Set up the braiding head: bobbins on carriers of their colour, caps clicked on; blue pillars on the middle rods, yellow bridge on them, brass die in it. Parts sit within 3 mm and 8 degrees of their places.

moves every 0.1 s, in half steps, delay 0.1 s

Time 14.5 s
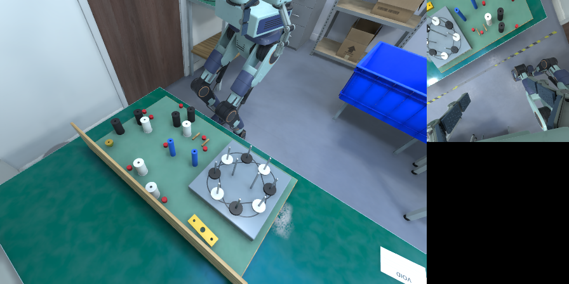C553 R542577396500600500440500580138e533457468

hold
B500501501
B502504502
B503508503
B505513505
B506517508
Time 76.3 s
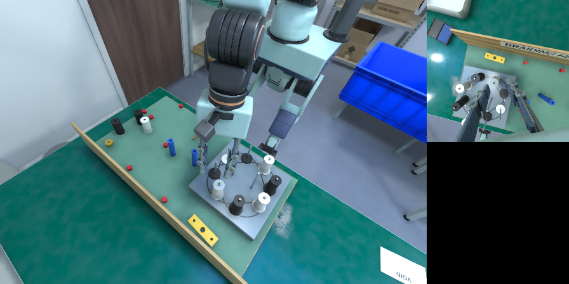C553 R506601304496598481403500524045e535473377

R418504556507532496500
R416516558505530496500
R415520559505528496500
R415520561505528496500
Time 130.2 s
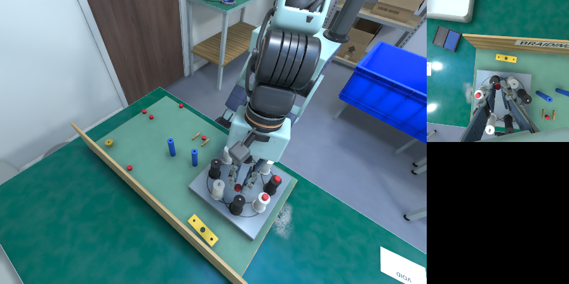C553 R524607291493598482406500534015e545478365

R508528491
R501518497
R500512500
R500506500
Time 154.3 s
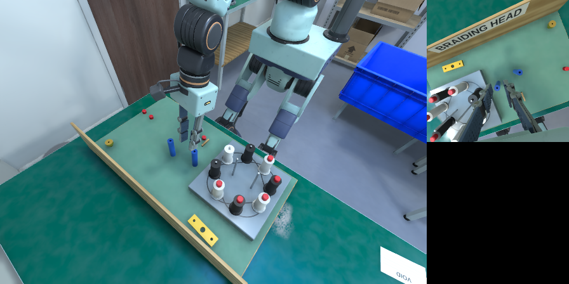C553 R487613332490599488436502577030e529474381

R434518584503530497500
R432516585501530497500
R432516587502532499500
R434518586504532499500
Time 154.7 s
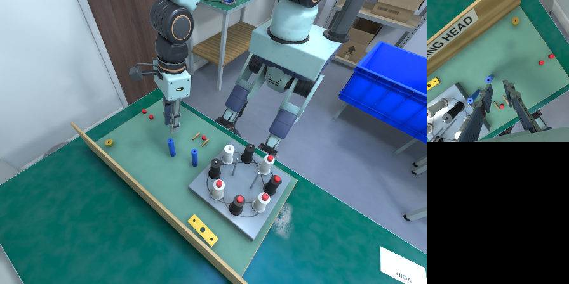C553 R474616348490599492452502588030e523476386

R434518584503530497500
R432518585501530497500
R435522582502530499500
R440532578504532499500
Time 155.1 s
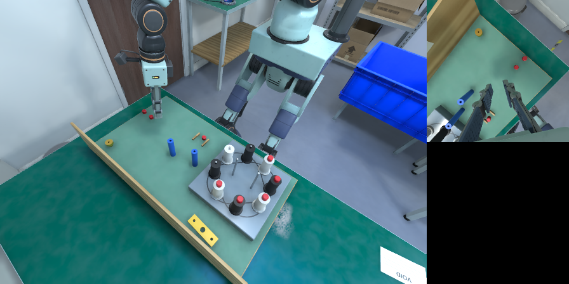C553 R460620367490599496474502597030e515480391

R453546561502524499500
R472558535500512500500
R489554512
R497540503
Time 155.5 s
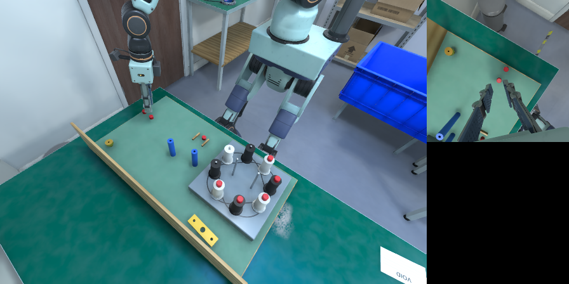C553 R450629380491600498491501600030e505488394

R498520501
R500506500
hold
R502500499
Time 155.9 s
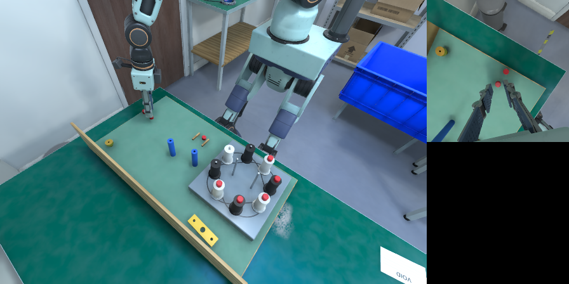C553 R449635380491600498491501600030e503492394

hold
hold
R500510500
R500520500
R500524500
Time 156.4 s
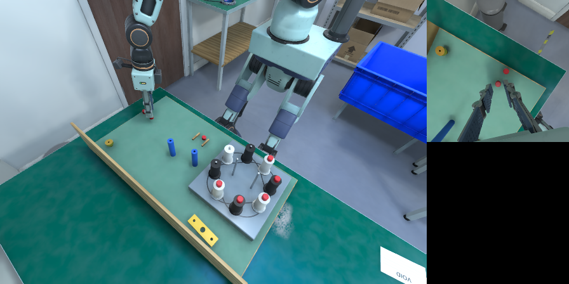C553 R450635380491600499491501600030e503492394

R500524500
R500518500
R500512500
R500506500
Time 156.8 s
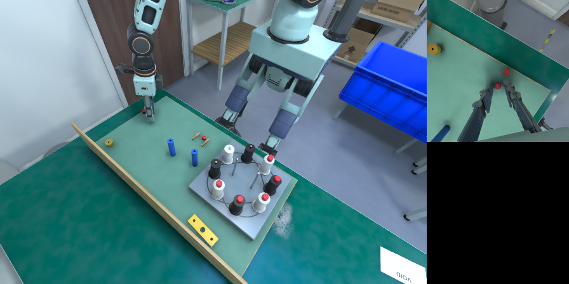C553 R450640380491600499491501600030e500496393

hold
hold
hold
R498500501500500500470
hold
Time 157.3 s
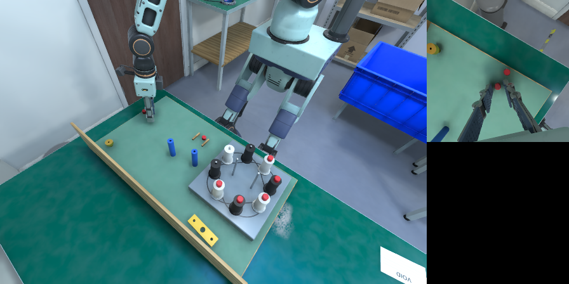C553 R450641380491600498491501600030e500496393

R500500500
hold
hold
hold
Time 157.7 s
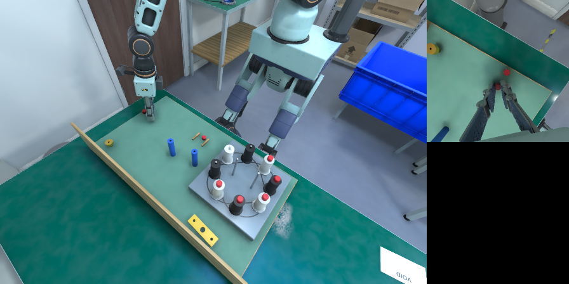C553 R450641380491600499491501600016e500496393

R500490500
R502472499
R511450494500498500500
R526430485502494499500
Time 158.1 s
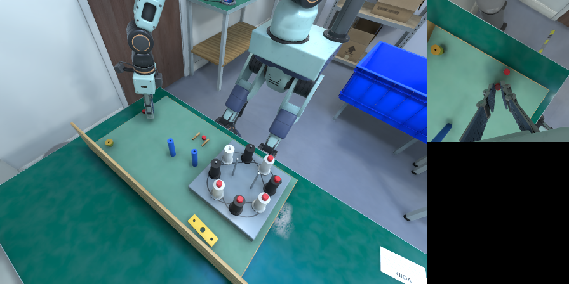C553 R450637380490600498491501600015e501494393

R548426473502486499500
R567444462502474499500
R584464454499466498500
R591474450499466498500
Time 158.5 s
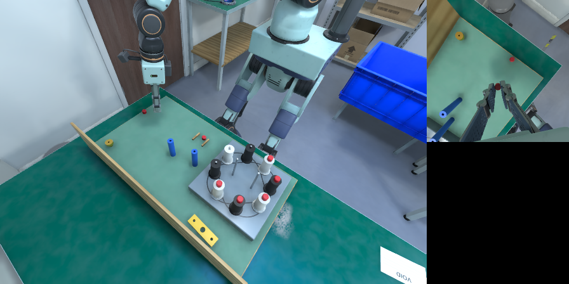C553 R464623372490600497473500596015e515480392

R594476447500466500500
R596478446502466499500
R594478447501466497500
R594480447499466498500
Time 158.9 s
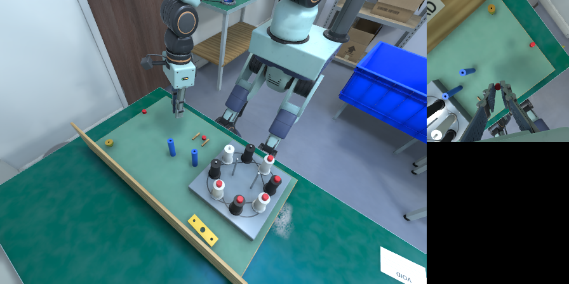C553 R482618362491599496453499588015e524474390

R596478446499466498500
R596478446499466498500e546478497
R594478447499466498500e544480498
R593480449499466498500e545482495
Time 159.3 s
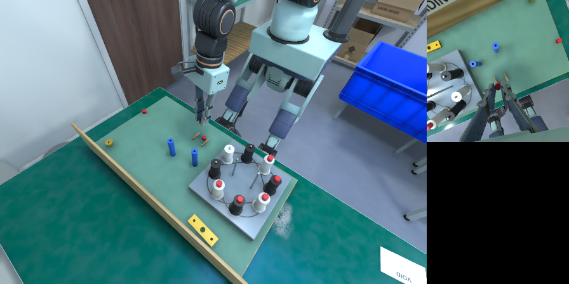C553 R505613349493600493429500571015e537467387

R594478449502466499500e544484493
R594478447500466500500e542486494
R594478447499466498500
R594480449499466498500
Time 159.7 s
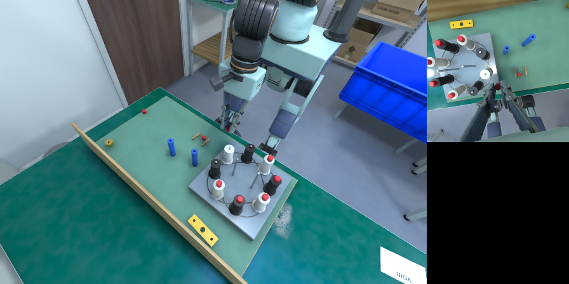C553 R522609340494600492415500553015e545464386

R578490456499472498500
R555510469499480498500
R530524483499490498500
R513526494
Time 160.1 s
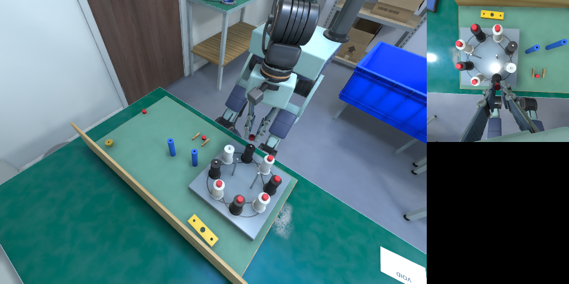C553 R537609331497600491407500536015e551465382

R502518499
R498512501500500500500
R498506501
hold
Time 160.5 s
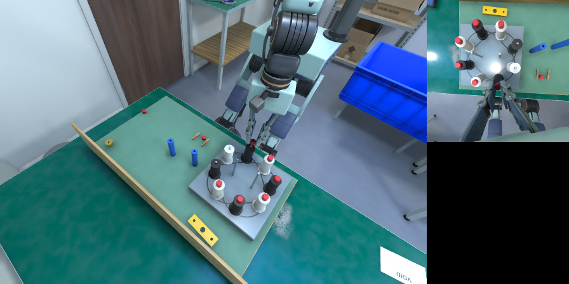C553 R538612331497600491407500536015e550466379

hold
R499508498
R499514498
R499518498
R499518498
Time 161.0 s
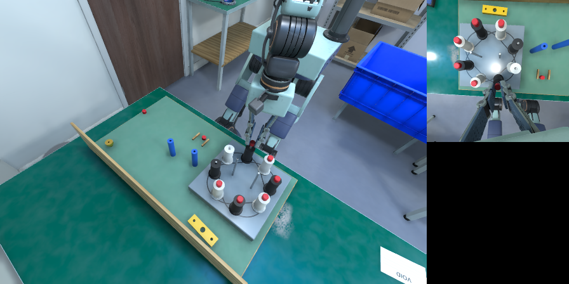C553 R538614331497600491407500536015e550467378

R499522498
R499524498
R500522500
R499528498
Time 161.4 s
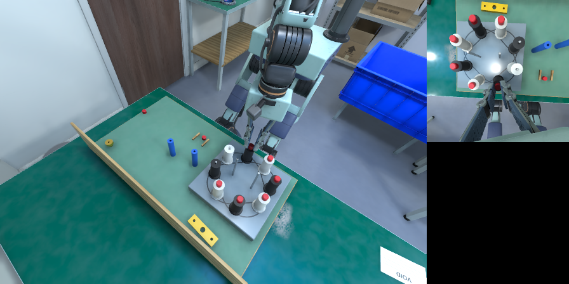C553 R537617331497600491407500536016e549469374

hold
hold
R500510500
R500498500
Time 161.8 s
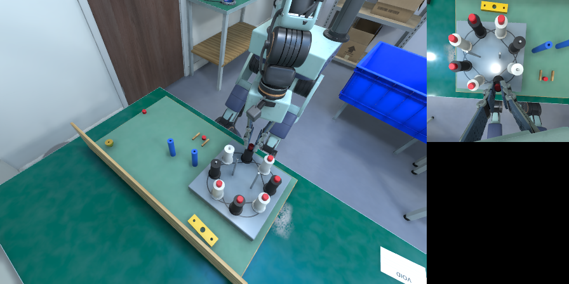C553 R537618331497600491407500536015e549470374

R500496500
hold
hold
R500496500500500500515
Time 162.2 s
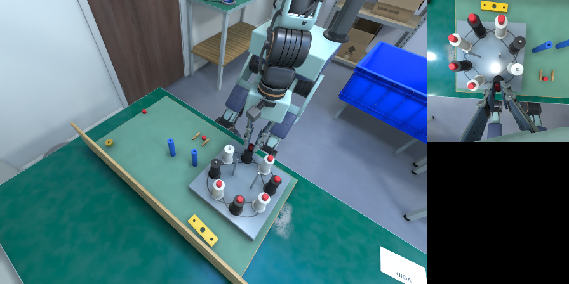C553 R537618331497600491407500536015e549470374

hold
hold
hold
R501492502
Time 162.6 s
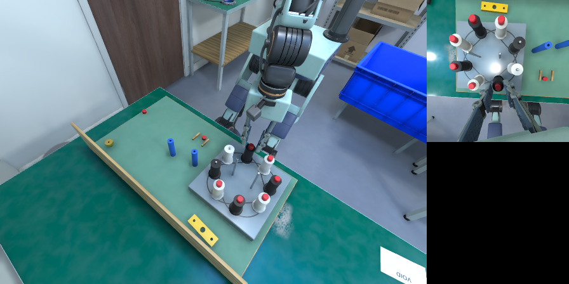C553 R537618331497600491407500536031e549469375

R499476503
R491464505498496501500
R481456513498490501500
R472466522497482499500
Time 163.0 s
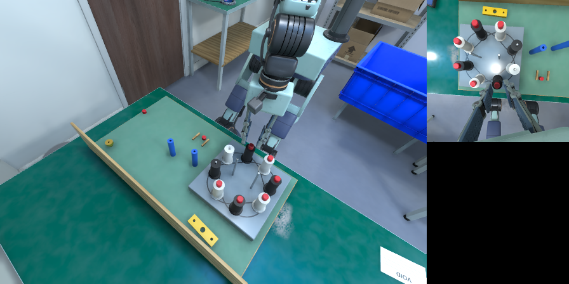C553 R536612332497599490406500534031e549467379

R468488524497472499500
R464510525497468499500
R459522529497466499500
R456526532497466499500
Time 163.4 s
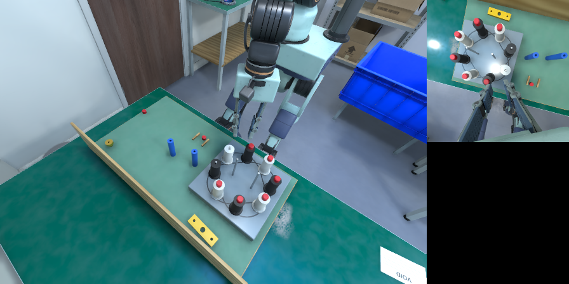C553 R529610337500599488401501514031e543464387

R456528532496466499500
R456528532496466501500
R456528532496466501500
R456528532496466499500
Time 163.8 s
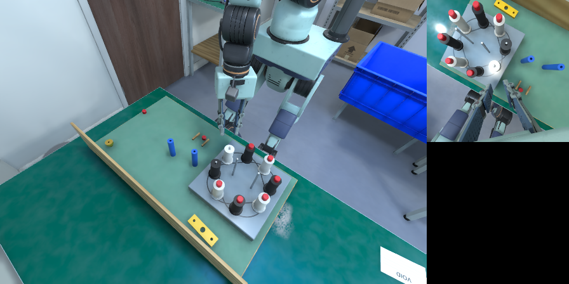C553 R520616344503599485401502489031e530468392

R454528533497466499500
R456528532498466501500
R456528532496466501500
R456528532496468499500
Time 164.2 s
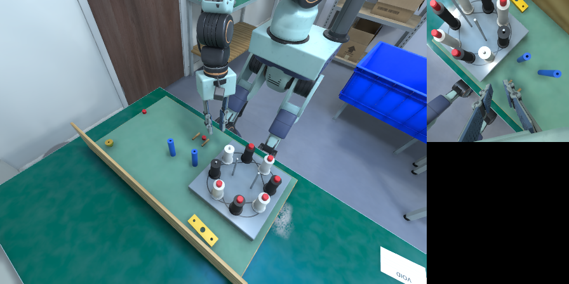C553 R510622350508598484407502463031e517475400

R456528532496468499500
R464532525498472501500
R476538517498482501500
R486538509500490500500
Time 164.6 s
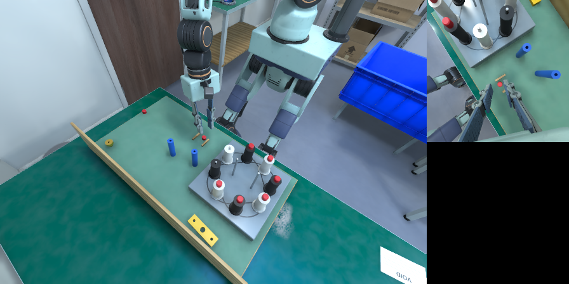C553 R502629356512598484417501444031e506483409

R495530504
R500518500
hold
hold
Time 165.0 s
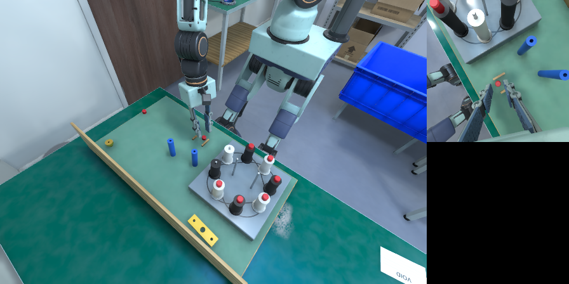C553 R501634357513598484419501441031e501488408

hold
hold
R500510500
R499518498
R501524497
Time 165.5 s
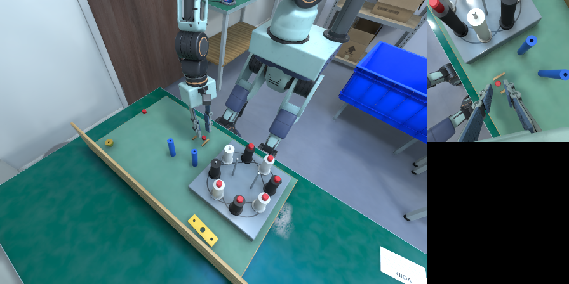C553 R501636357512598484419501442031e501489407

R500524500
R500518500
R500512500
R500506500
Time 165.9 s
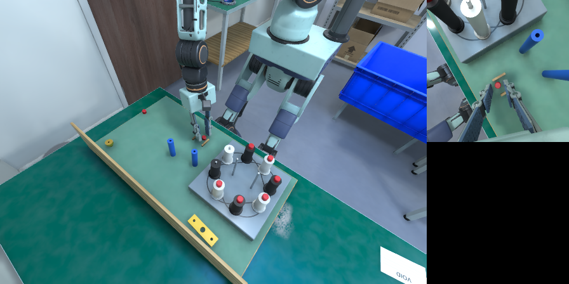C553 R501640357513598484419501442031e499492405

hold
hold
R500500500500500500469
hold
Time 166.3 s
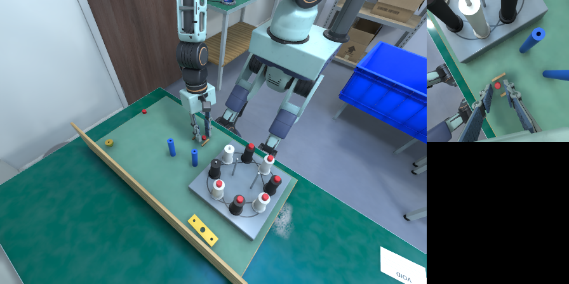C553 R501640357512598484419501442031e499492404

hold
hold
hold
hold
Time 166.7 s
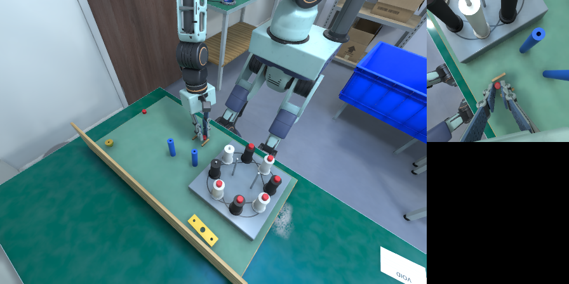C553 R501640357512598484419501442016e499492404

R500496500
R499484498
R501468496500502500500
R504454486500510500500
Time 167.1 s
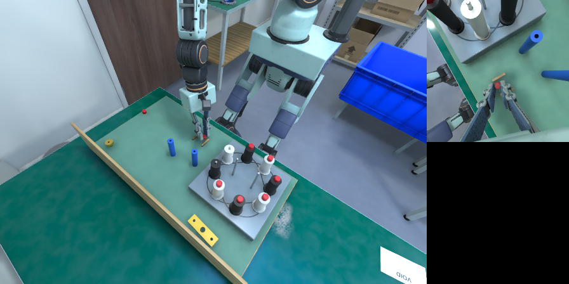C553 R501638356512598484419501442015e500491405

R507448477500518500500
R509454470500526500500
R511464464500532500500
R512470460500534500500
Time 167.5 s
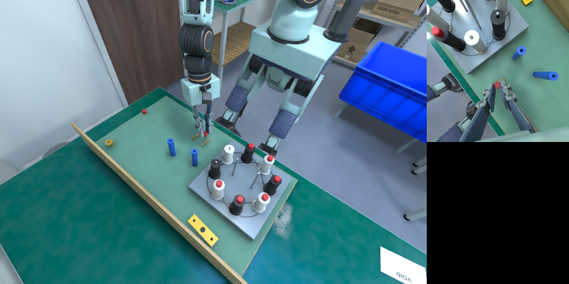C553 R502628351509598482411500455015e506483405

R511472458500534500500
R511474458500534500500
R511472458500534500500
R511472458498534501500
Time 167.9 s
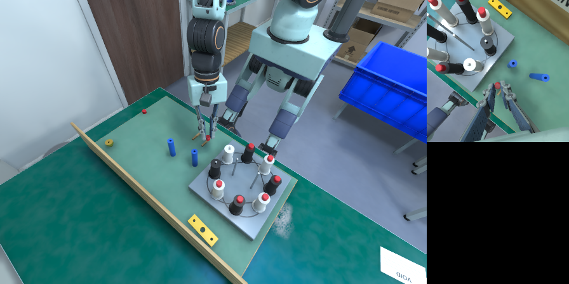C553 R505622342504598481402500480015e514478397

R511472458498534501500
R511472458500534500500
R511472458500534500500
R511472458500536500500
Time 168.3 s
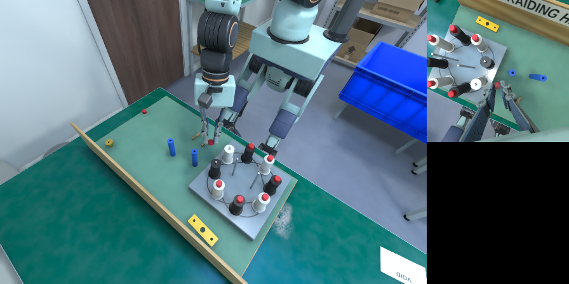C553 R507616333499598480400500505015e524473390

R511472458500534500500
R509472459500534500500
R509472459500534500500
R512476460500534500500
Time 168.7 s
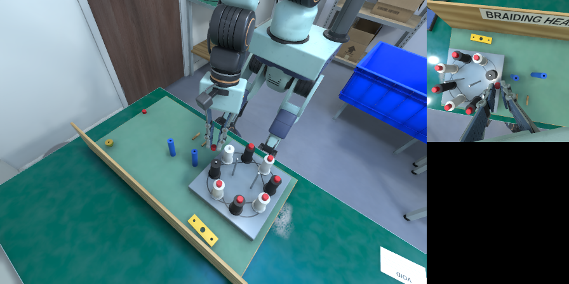C553 R509610325494598481405500531015e534470384

R510480463500532500500
R507498472500522500500
R503516484500512500500
R500524494
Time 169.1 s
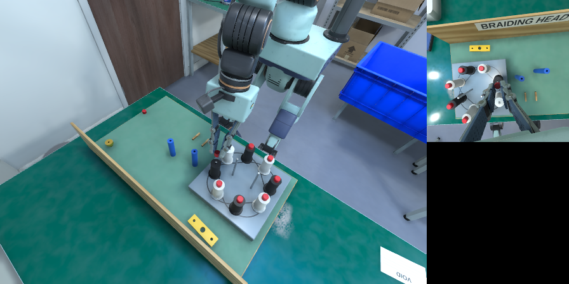C553 R511608318491598483413500549015e541470378

R501522497
R500514500
R500508500
R501504502
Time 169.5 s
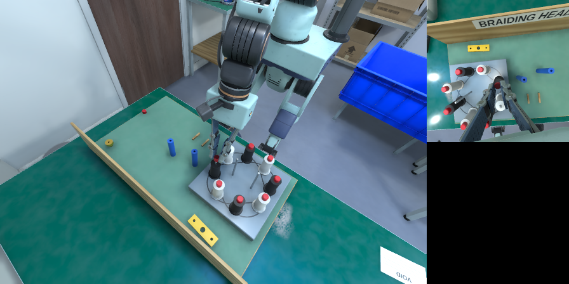C553 R511612317491598483414500550015e541472375

hold
hold
hold
R499506498
R499514498
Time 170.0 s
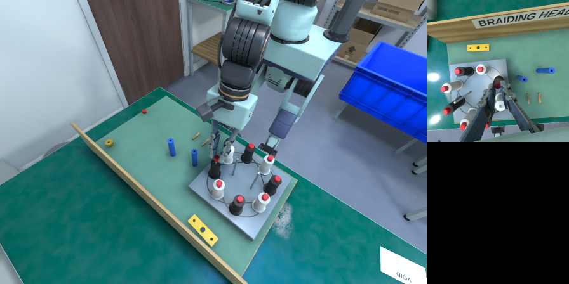C553 R511612317491598483414500550015e541472375

R499518498
R500518500
R500520500
R499524498
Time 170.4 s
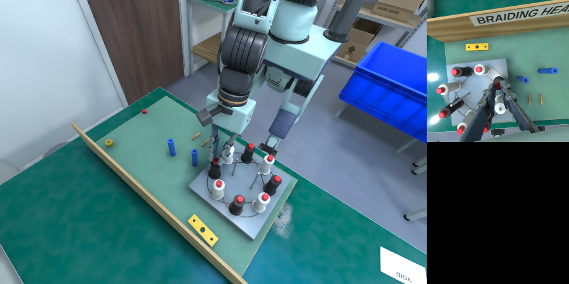C553 R511616317491598483414500550015e540474373

R497522499
R499526498
hold
R499522498502500499500
